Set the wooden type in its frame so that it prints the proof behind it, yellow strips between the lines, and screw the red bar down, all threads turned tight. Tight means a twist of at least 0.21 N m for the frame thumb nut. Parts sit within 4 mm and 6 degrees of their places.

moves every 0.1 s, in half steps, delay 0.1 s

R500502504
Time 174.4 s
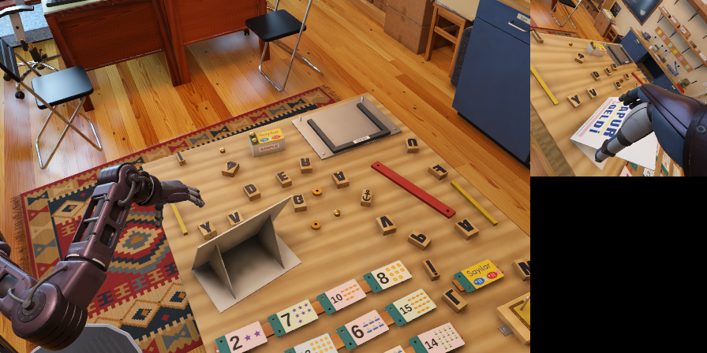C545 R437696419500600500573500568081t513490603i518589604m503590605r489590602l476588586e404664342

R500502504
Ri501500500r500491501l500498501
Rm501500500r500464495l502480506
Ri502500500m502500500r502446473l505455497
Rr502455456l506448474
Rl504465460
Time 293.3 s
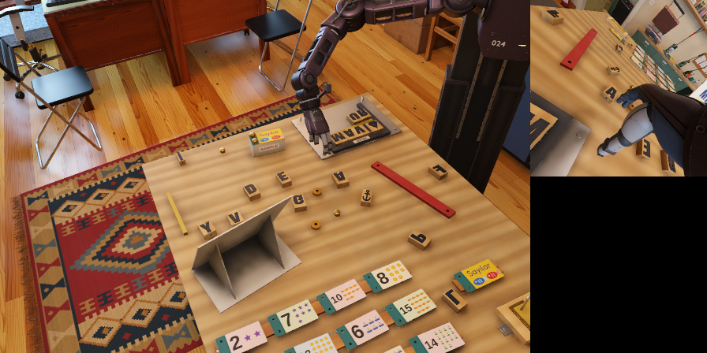C545 R531737516500600500536500407075t512496605i520583605m505583605r491534555l482532550e555664589

B512509537
B507505521
B503502510
B505504513
B512508529
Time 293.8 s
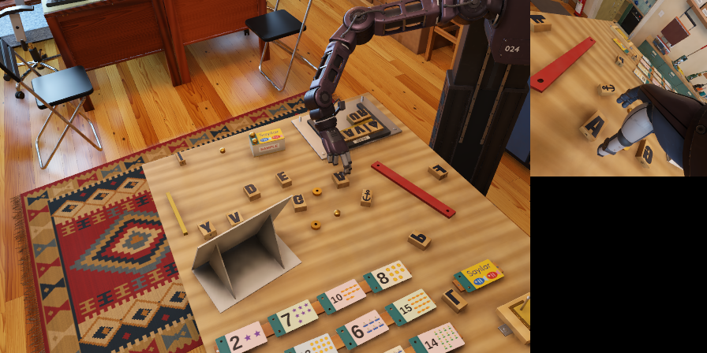C545 R540737496501600500545499411075t512496605i520583605m505583605r491534555l482532550e558664569

B519513546
B524517557
B526520563
B526520565
B524518560
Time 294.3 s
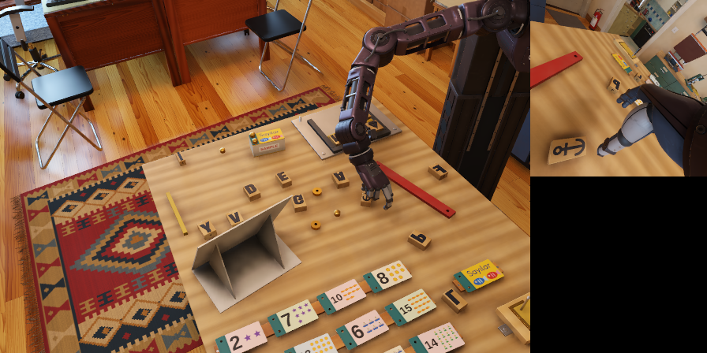C545 R565737458501600500562499421075t512496605i520583605m505583605r491534555l482532550e567665536

B519514549
B514511536
R508500495 B507506519
hold
hold
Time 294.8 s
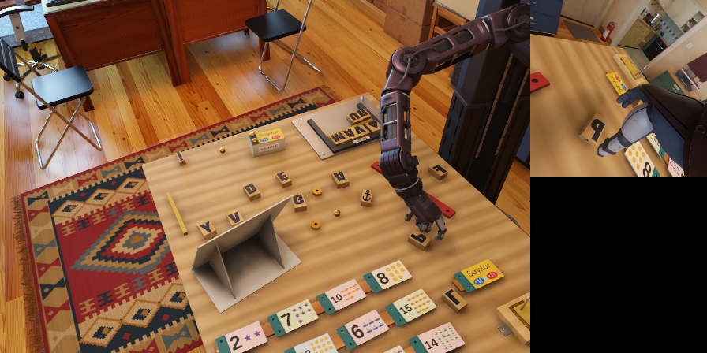C545 R587738434501600500572500431075t512496605i520583605m505583605r491534555l482532550e581665508

hold
hold
hold
hold
hold
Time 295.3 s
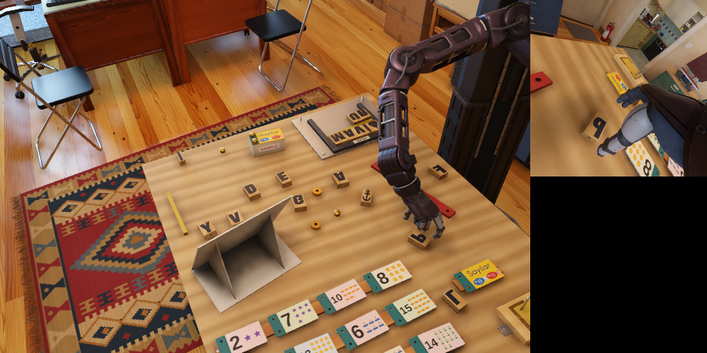C545 R586738435501600500572499431075t512496605i520583605m505583605r491534555l482532550e580665508

hold
hold
R502502500i500499500m500499500
R504516500t501504500i500495500m500495500
R504534502500502502500
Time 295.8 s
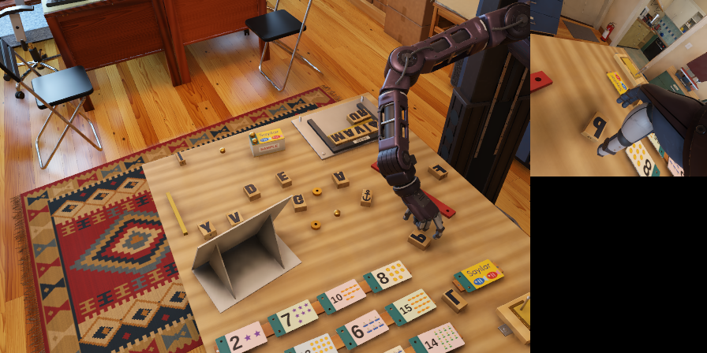C545 R586738435501600500572499431074t512496605i520582605m505582605r491534555l482532550e580665508

R504544502i500496500m500496500
R506546504500502502500i501500500m501500500
R508542503t500504500i500497500m500497500
R506530504t500502500i500499500m500499500
R504516504t500504500i500497500m500497500
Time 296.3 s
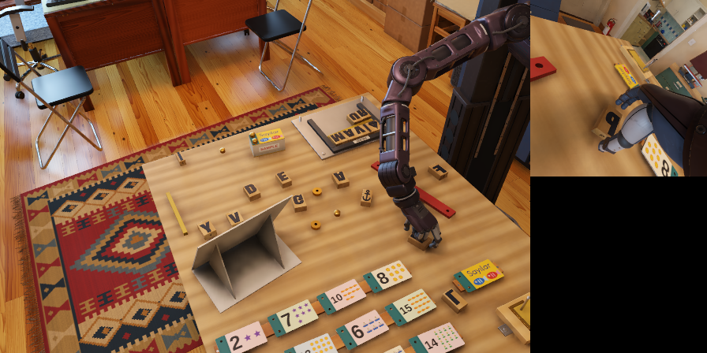C545 R587750436500600500571500430063t513501605i520577605m505577605r491534555l482532550e583671506

Rt499500500i500501500m500501500
Rt500499500
Rm500501500
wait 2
R504498500
R506494502
hold
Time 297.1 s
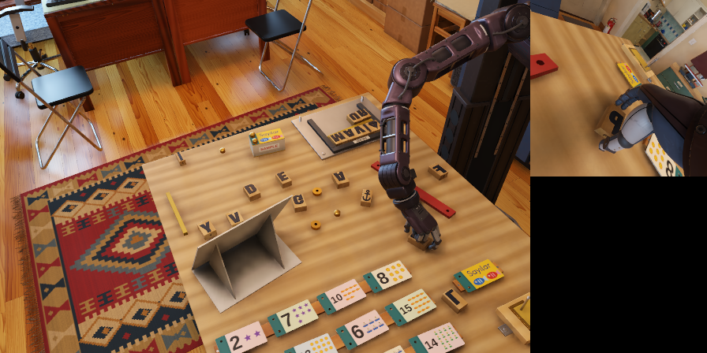C545 R587751436500600500571500430063t513501605i520577605m505577605r491534555l482532550e583673505

hold
hold
R502502498t500504500i500494500m500494500
R502504496500498500500t500510500i500490500m500489500
Rt500507500i500495500m500493500
Rm500498500
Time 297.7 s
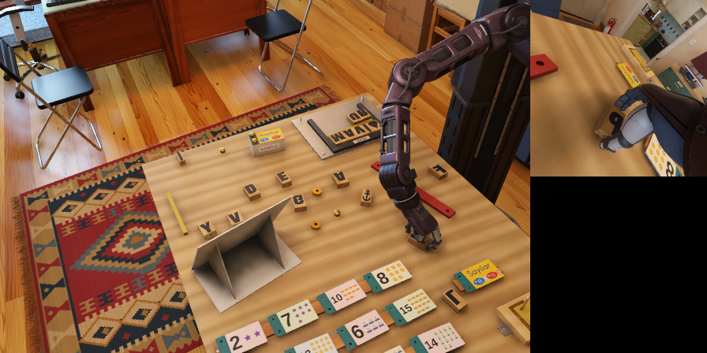C545 R587751436500600500571500430055t513505605i520572605m505572605r491534555l482532550e583673505

Rt500509499i500496500m500497499r500500498l501501498
Rt500514498i499493499m500493498
Rr500500498
Rt501515498i499491499m500491499r500500498l500500498
Ri500491499m500491499r500500498
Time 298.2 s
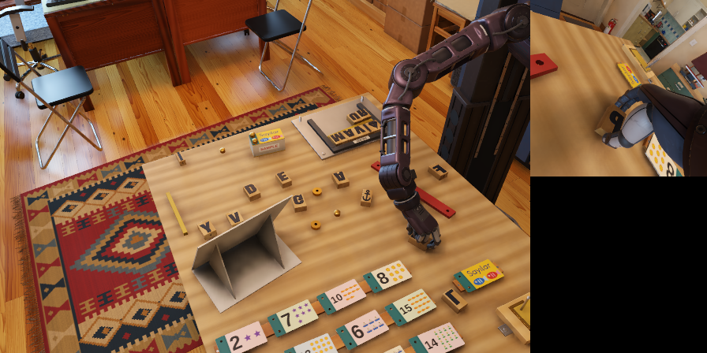C545 R588751436500600500572500430046t513510604i520569605m505569605r491534553l482533548e583673505

Rr500500498l500500498
R504494500r500500498l501501498
R502478500
R502456502r500500498l500501498
R502432502
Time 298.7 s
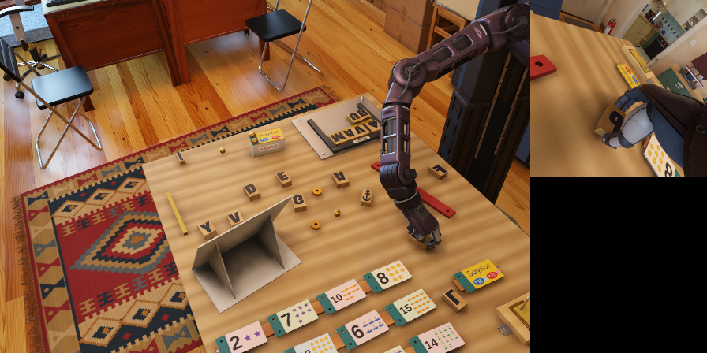C545 R587749435500600500572500430045t513510604i520568605m505568605r492534551l482534545e583672505

R502420502
R504430502t501516498r500501498l500501499
R504450500
R502474500
R502492500
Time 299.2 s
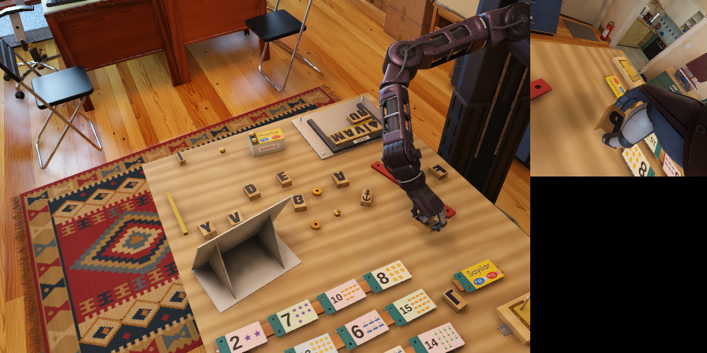C545 R588732436500600500572500430045t513510604i520568605m505568605r492535548l482535543e579662510

hold
hold
hold
R506500502
R518504501500498500500
R532508498500496500500
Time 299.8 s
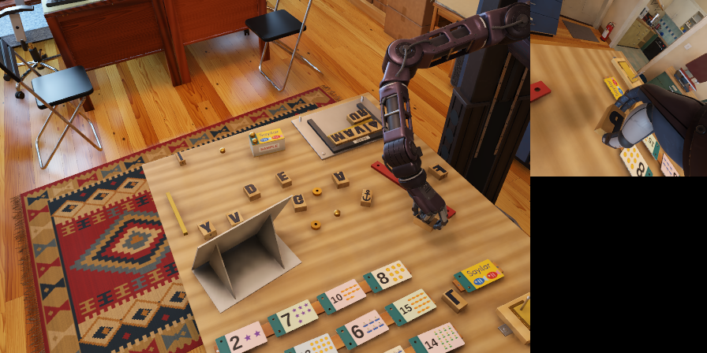C545 R588732436500600500572500430045t513510604i520568605m505568605r492535548l482535543e579661510

R546512499500494500500
R558516500500494500500e504522496
R568520501500494500500e504528502
R571520505e504534504
R571516505e506540506
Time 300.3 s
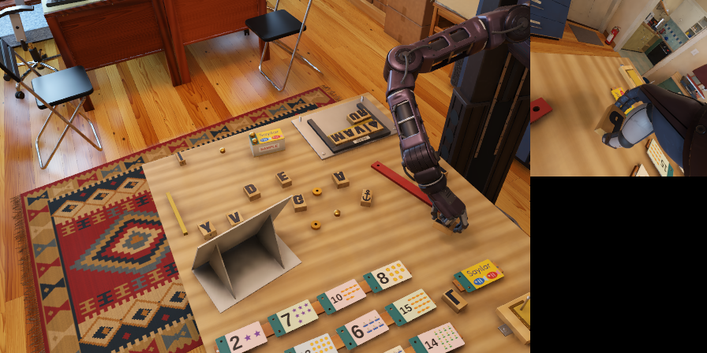C545 R603736435500600500575500434045t513510604i520568605m505568605r492535548l482535543e580666509

R565516509500504500500e507542512
R557514510500508500500e509550517
R543510511500512500500t502516498r500501499e510554525
R527504512500518500500e512556533
R509500513500524500500e513554539
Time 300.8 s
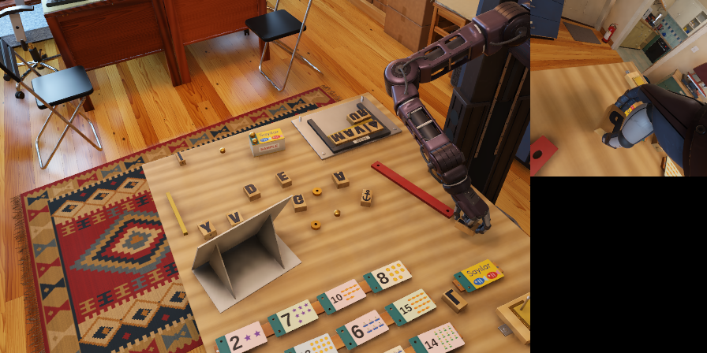C545 R616740438500600500572500430045t513510605i520568605m505568605r492536548l482535543e582678514

R493496515500530500500e515552543
R479492516498532500500e515546547
R469490516498534500500e513536545
R465488517500532500500e509524539
R465488515500528500500e504512532
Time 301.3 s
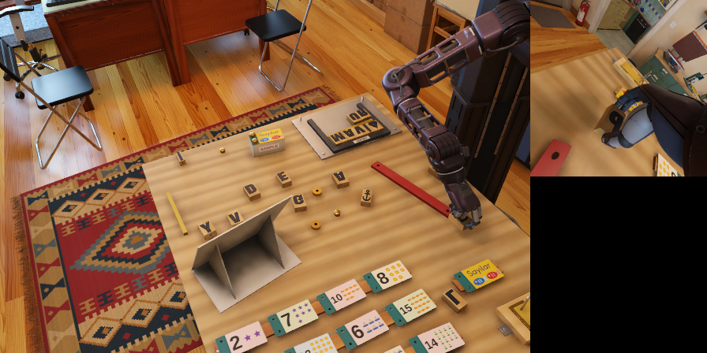C545 R612739442501600500547499412045t514510605i520568605m505568605r492536547l482535543e586691526

R471490512500520502500e504506524
R480494507500512502500
R492498503500506500500
hold
R502498500
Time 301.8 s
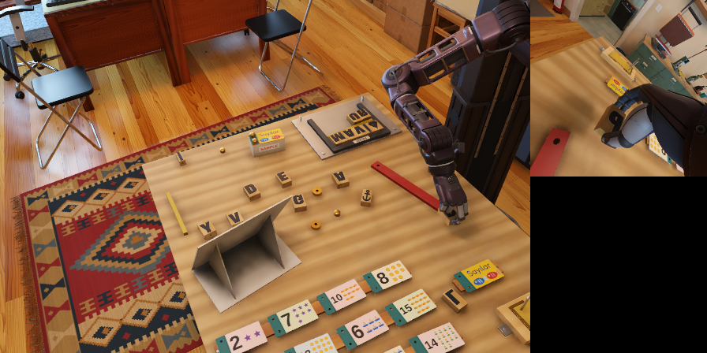C545 R606737444501600500534499406045t514510605i520568605m505568605r492536547l482535543e587693532

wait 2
B498499500
B493498500
B485496500
B478494500
B470492500
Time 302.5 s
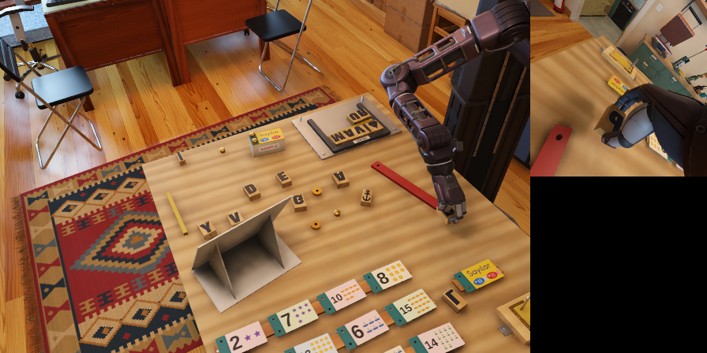C545 R605737447500600500534500406045t514510605i520568605m505568605r492536547l482535543e585693534

B464490500
B458488499
R494502506500500500500 B451486499
R481502517 B446485499
B442483500
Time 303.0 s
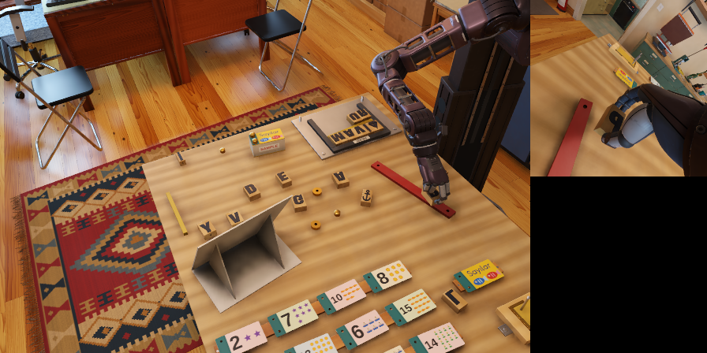C545 R600737462499600500534501406045t514510605i520568605m505568605r492536547l482535543e576692555

Rt500516498 B441483500
B437482502
B434482500
B433482499
B433481499
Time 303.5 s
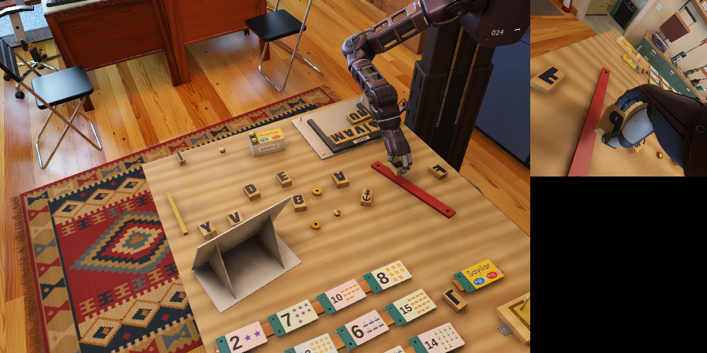C545 R581737498500600500534500406045t513510605i520568605m505568605r492536547l482535543e562692590

B433480500
B435481499
B434482498
B437482500
R492506499 B442483500
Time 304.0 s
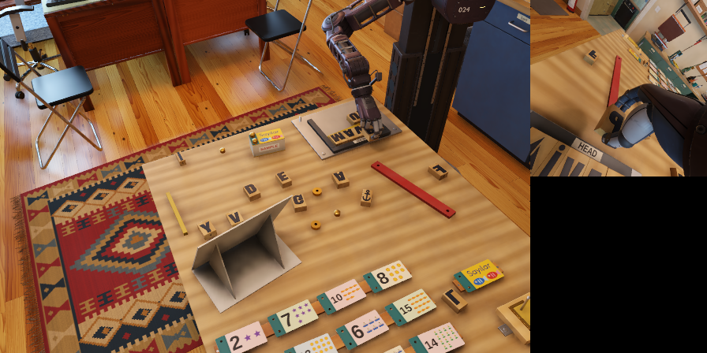C545 R569736532499600499534500406045t513510605i520568605m505568605r492536547l482535543e546693623

B445484500
B452487500
B457488500
B464490500
B469491500
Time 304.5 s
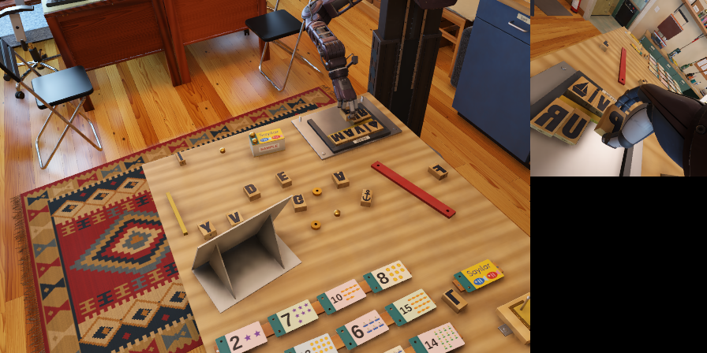C545 R554736562500600500534500406045t513510605i520568605m505568605r492536547l482535543e534693649

B475493500
B482495500
B489497500
B496498501
B497494507
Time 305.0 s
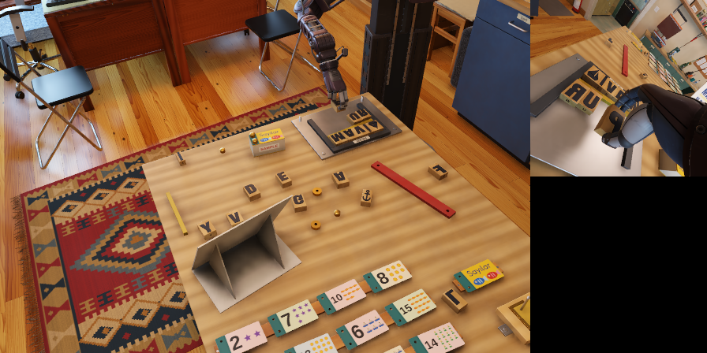C545 R548736574500600500534500406045t513510605i520568605m505568605r492536547l482535543e529693660

B494485517
B489475528
B484466537
B481459544
B479453552
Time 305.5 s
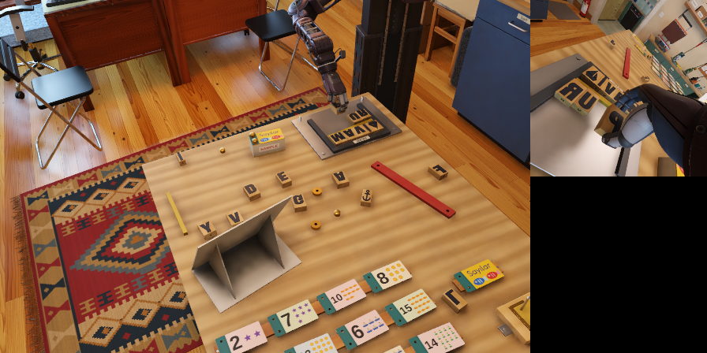C545 R546737570500600500541500409045t513510605i520568605m505568605r492536547l482535543e521693655

B477449556
B476446560
B476444561
B477445559
B478448557
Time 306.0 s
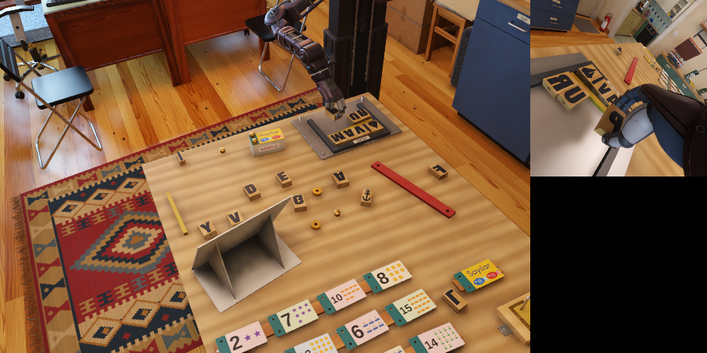C545 R542737561500600500560500420045t513510605i520568605m505568605r492536547l482535543e499693639

B479453552
B482459545
B485466538
B488475529
B492485518
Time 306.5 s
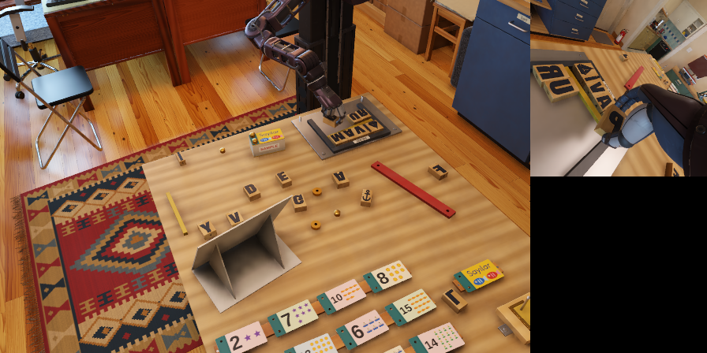C545 R541737552500600500574500432045t513510605i520568605m505568605r492536547l482535543e484693620

B497493507
hold
hold
hold
hold
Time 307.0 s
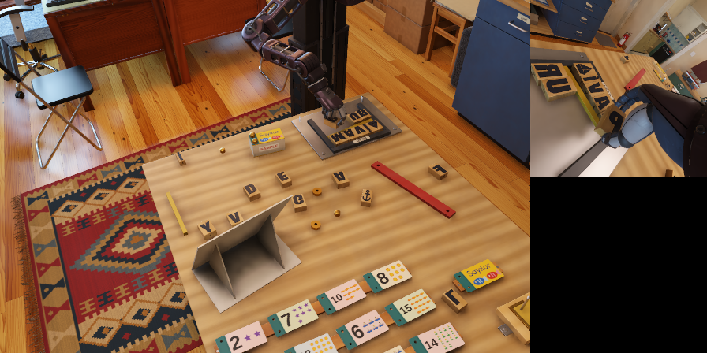C545 R541736551500600500576500435045t513510605i520568605m505568605r492536547l482535543e481693617

R509502511500510500500
R522504527500520500500
R531504538500530500500
R535506546500536502500
R539510547500538502500
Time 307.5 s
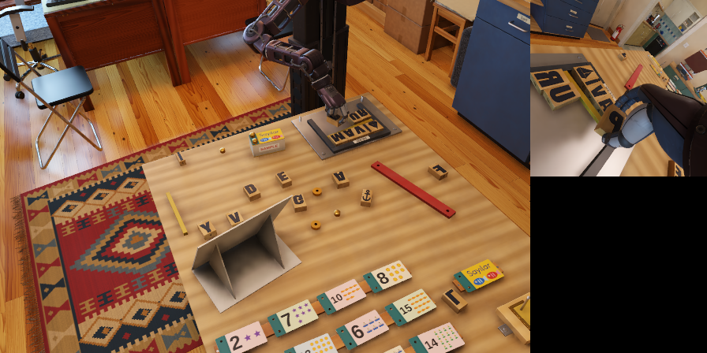C545 R544737554500600500569500427045t513510605i520568605m505568605r492536547l482535543e483697620

R539514545500538500500e528544524
R531520536500530500500e519526515
R522526523500520500500e515518511
R511520511500510500500e509512507
Re502504502
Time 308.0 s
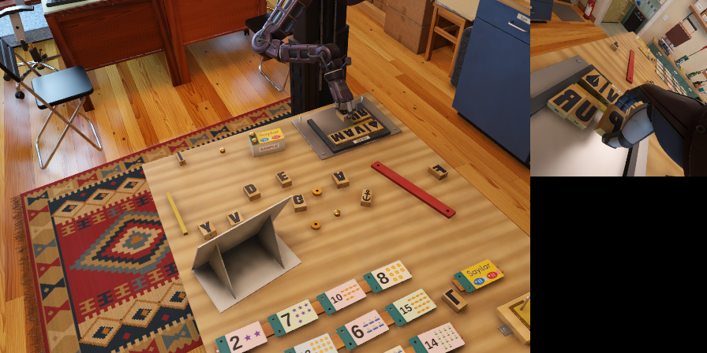C545 R553741565500600500541500409045t513510605i520568605m505568605r492536547l482535543e489707626

hold
R502500502500500500500
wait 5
R502502500
R502506500
R502520498502500500500
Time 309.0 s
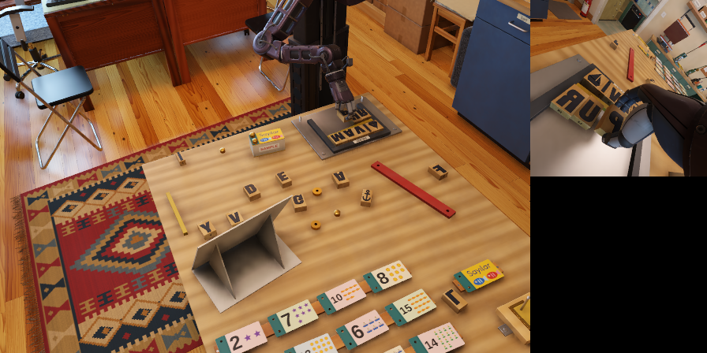C545 R553742566500600500540500408045t513510605i520568605m505568605r492536547l482535543e490708627

R504534498
R506534498502500500500
R506526500
R508516501
R508508501
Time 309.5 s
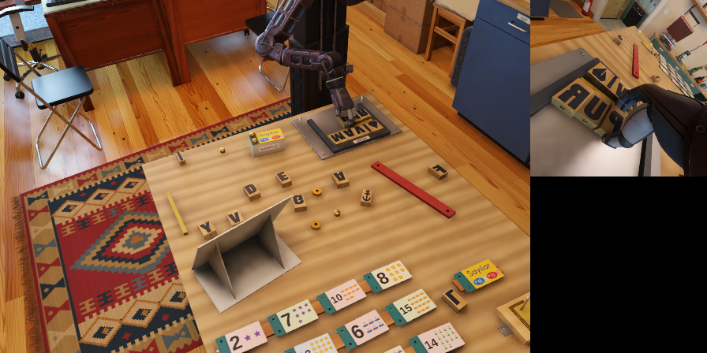C545 R554748565500600502540502408045t513510605i520568605m505568605r492536547l482535543e491710628

hold
R504504502
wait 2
R502502500t500508499i500496500m500496499
R502500500t501500500i501500500m500499500
R502498502t500498500i500502500m500502500
R504492502t500496500i500504500m500504500
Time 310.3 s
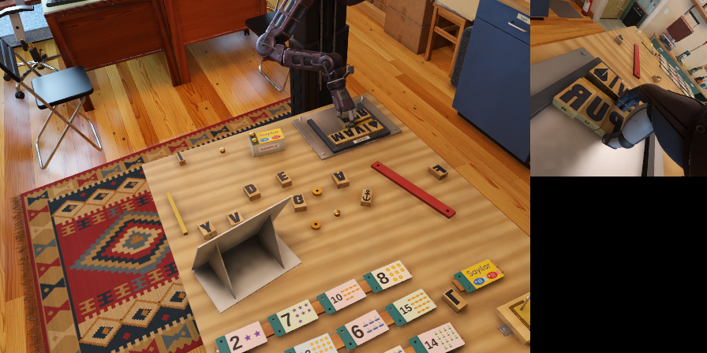C545 R554749565500600501540501408046t513509604i520568605m505568605r492536547l482535543e492711628

R502474502t500491500i499511500m500511500r500500501l500500501
R500458494t500487500i500513500m500514500r500500503l500498504e482468467
R493456460500502500500t500490500m500510500r500499503l500499503e480454441
R487464425500504500500t500495500r500498505l501498505e493458434
R481476403500506500500r500499503
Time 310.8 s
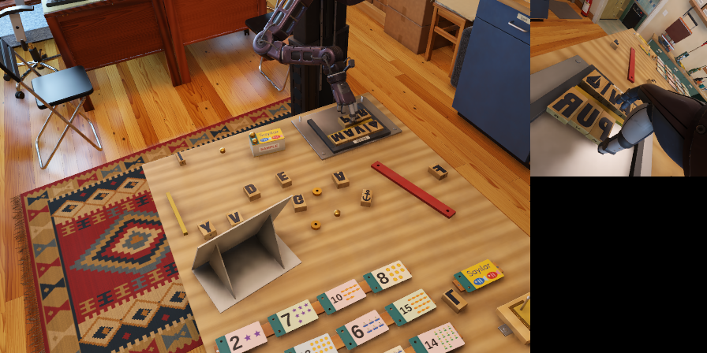C545 R554741562500600501540501408072t513496605i520581605m505582605r492536549l482534546e490705621

R480488395498506500500r500500503
R481498397498506500500r500500502
R481500397498506500500l500500501
R481502397498508500500l500500501
R478502395498508500500r500500501
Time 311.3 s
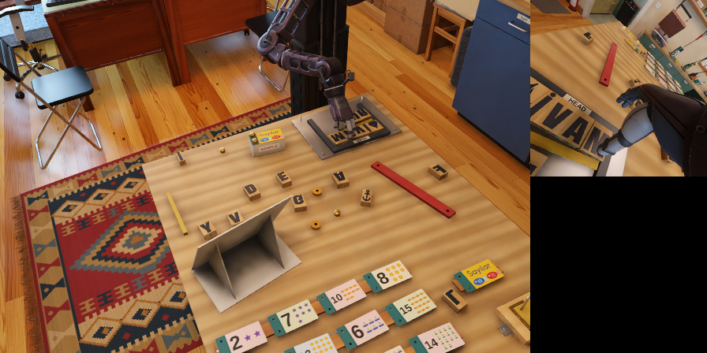C545 R548738534500600501535501406074t513496605i520583605m505582605r492535554l482533549e496700606

R478504395498506500500
R481508397498506500500
R483516403496506500500r500499501
R484526411496506502500
R489536437
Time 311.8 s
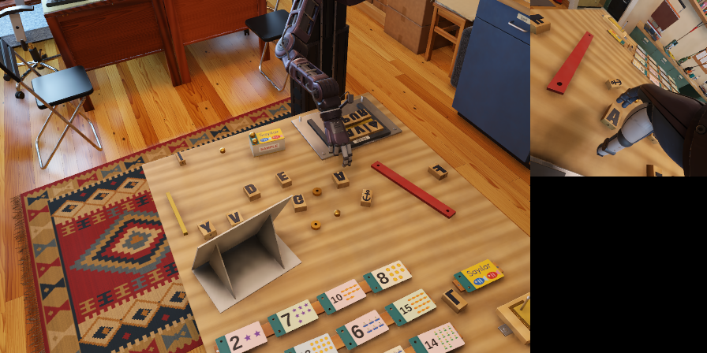C545 R542739506501600501528501404074t513496605i520583605m505582605r492534555l482533550e512695591

R495542464
R499530486
hold
R502504504
hold
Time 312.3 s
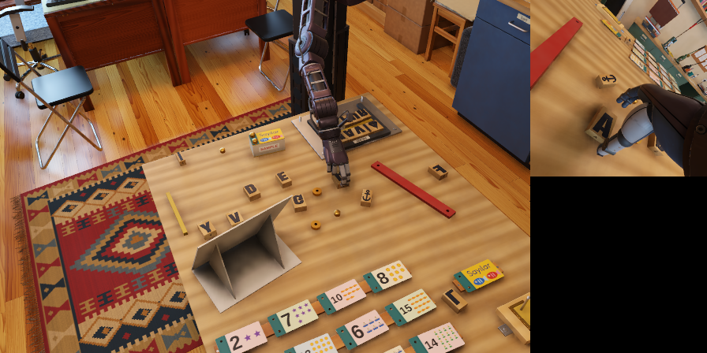C545 R540746496500600500527500404074t513496605i520583605m505582605r492534555l482533550e526689583

hold
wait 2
R500502502
hold
hold
R505510508t500503500i500495500m500496500
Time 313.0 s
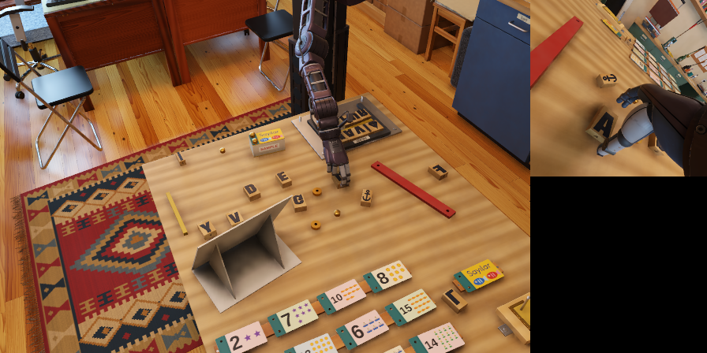C545 R540747496500600500527500404074t513496605i520583605m505582605r492534555l482533550e526690583

R509518511t500511500i500487500m500488500
R509520509i500487500m500488500
R506518504500498498500t500510499i500489500m500488500
R504512502t500508499m500495500
R502504502500500500500t500504500m500496500
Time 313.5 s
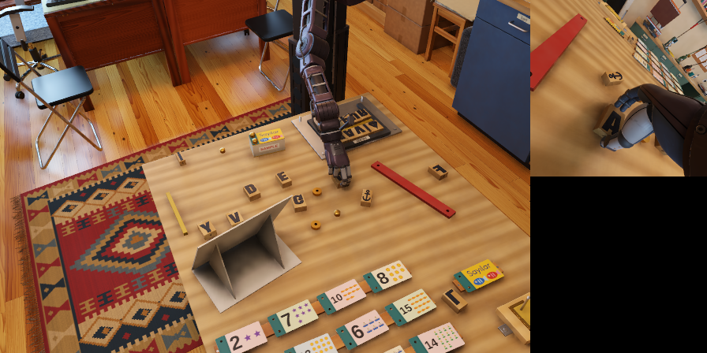C545 R542751497500600500527500404051t513506605i520570605m505570605r492534555l482533550e527691583

Rm500499500
Rt500508500i499496500m500496499r500500498l500500499
Rt501514499i499493500m500493499l500500498
Rt501515498i499492499m500493498r500500497l501500498
Rt501516498i499491499m500491498l501500498
Rr500500498l501501498
Rr500500498l500500498
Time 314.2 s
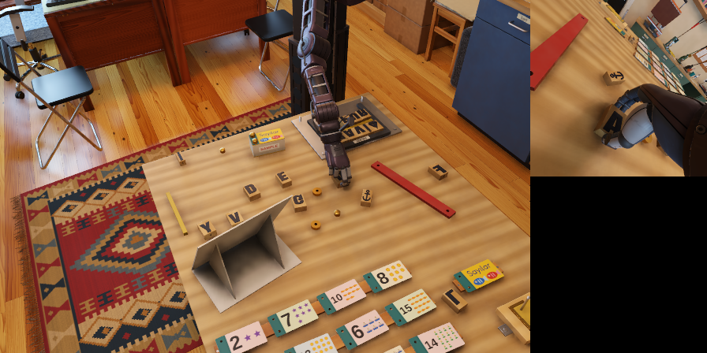C545 R542751497500600500527500404045t513509604i520567605m506567605r492534552l483533547e528691583

Rr500500498l500500498
R500496504
R501476508r500500498l500500498
R501454518
R501446546500498500500
R503446576500496500500r500501498l500501499
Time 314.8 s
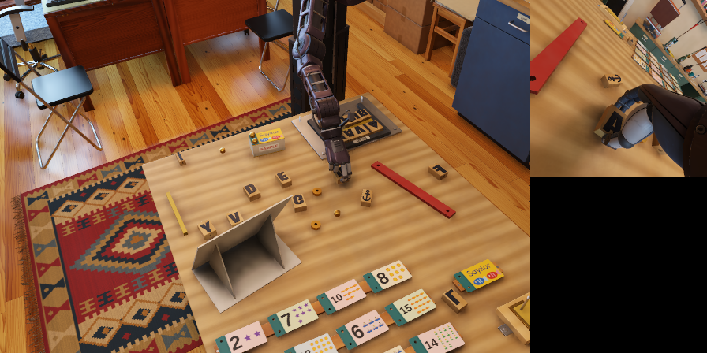C545 R542746499500600500527500404045t513509604i520567605m506567605r492533549l482533545e522693586

R505462596500494500500
R508480610502492498500
R508494614502492498500
R508500614502494500500r499501499l500501499
R506502614502494500500
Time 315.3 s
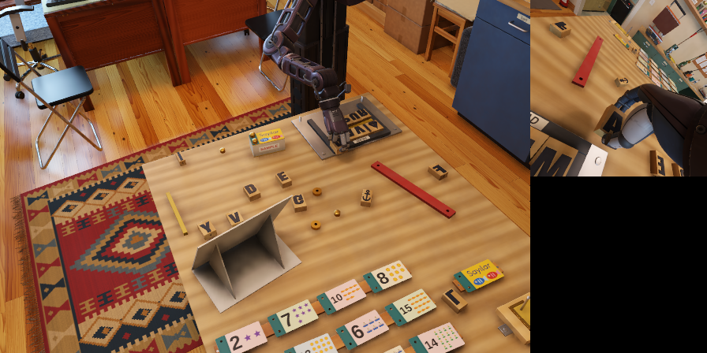C545 R543738524500600500532500405045t513509604i520567605m506567605r492534548l482534544e498697602

R508504614502492498500
R506506614502492500500
R506512608502494500500
R506520586502496500500
R504526558
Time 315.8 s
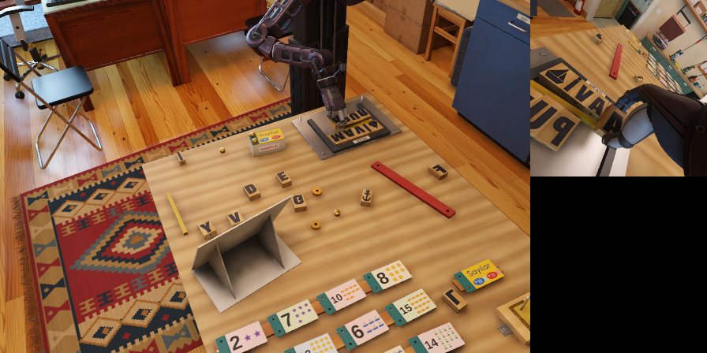C545 R545738554500600500538500408045t513509604i520567605m506567605r491535547l482535543e484698619

R502522530500498500500
hold
hold
hold
hold
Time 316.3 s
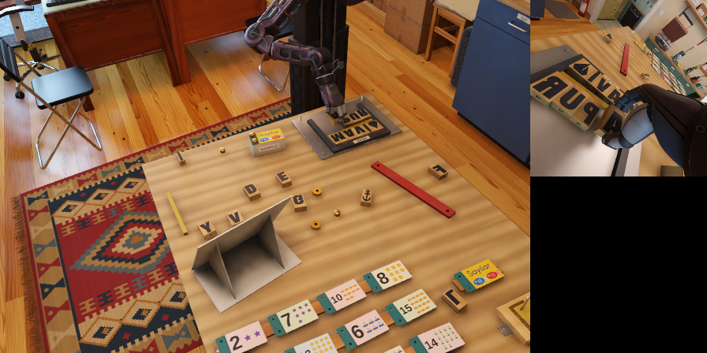C545 R545742562501600500540500408045t513509604i520567605m506567605r491535547l482535543e483700626

hold
R504502500
hold
hold
R502502500
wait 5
R502516502502500498500
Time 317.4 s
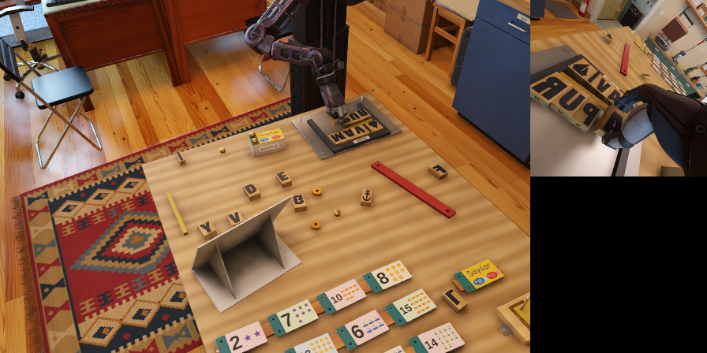C545 R545742562501600500540500408045t513509604i520567605m506567605r491535547l482535543e483700625

R502530502504502496500
R504534500504502496500
R506530500
R508520501
R508510501
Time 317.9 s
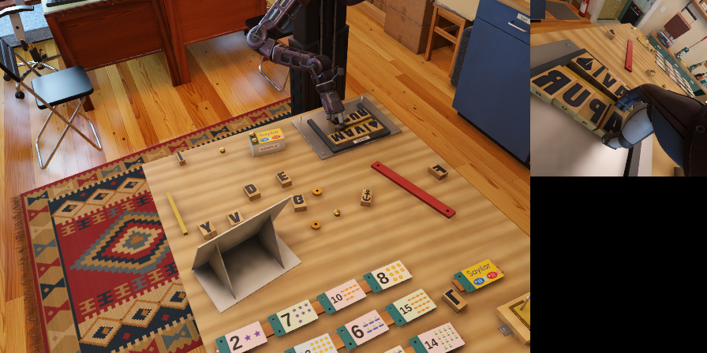C545 R546749562503600502539501408045t513509604i520567605m506567605r491535547l482535543e485703627

R506504500
hold
Rt500516498i500492499m499493499r500501500
hold
Rt500512499i500494499m499495499
Rt500504500i500498500m500498500
R502500502t501499500i500501500m501501500r500499500
R502498502t501497500i500503500m501503500
R502492500t501495500i500505500m501505500
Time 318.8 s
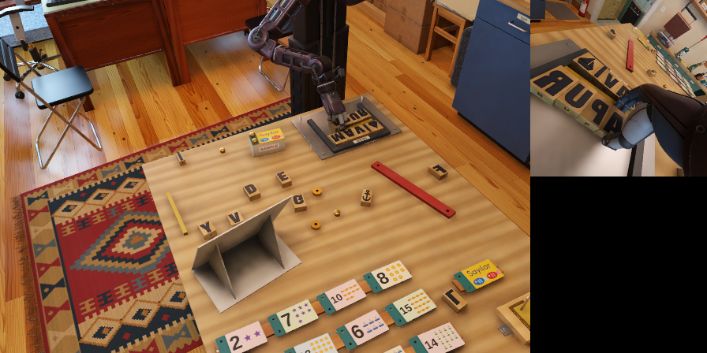C545 R547749562503600502539501408047t512508604i520567605m505567605r491536547l482535543e485704627

R502474500t500486500i500516500m500515500r500500501l500499503
R498456498t500489500i500514500m500513500r500499505
R477440492500502502500t500494500i500509500l500498505
R453436483498504504500l500500503
R428456477496504506500l500500503
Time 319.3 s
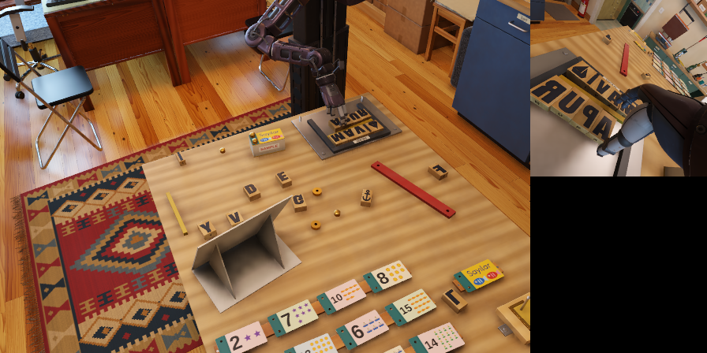C545 R544740561503600502538501408074t513495605i520583605m506582605r492534551l482534546e482699625

R412478470497506508500r500500502
R403494467497508508500
R401500465497510510500
R401502465497512510500r500500502l501500501
R403502465497512510500
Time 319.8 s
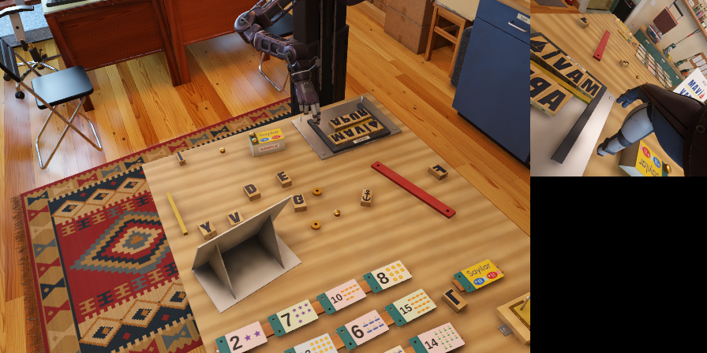C545 R520733552496600499532500405074t513496605i520582606m506582605r492534554l481534549e474690629

R401502465497514510500
R403502467499518510500l500499501
R405502467499520508500
R403502465499522510500
R403502465499524510500
